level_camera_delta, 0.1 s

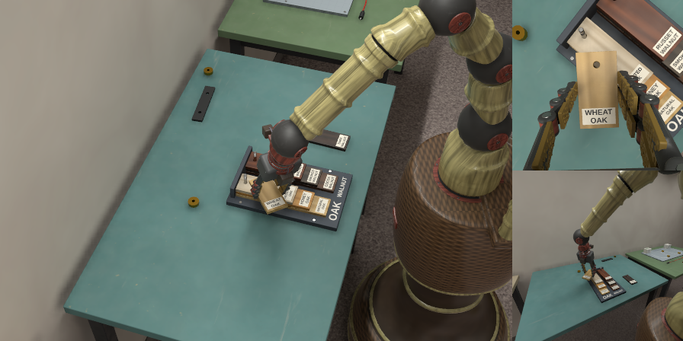R 18 1375 1128, -16 95 28, 91 3 42, 56. Base. Camera 1487, -1 76 65, 100 1 0

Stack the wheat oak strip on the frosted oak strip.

R490488527500460501490 B500500500
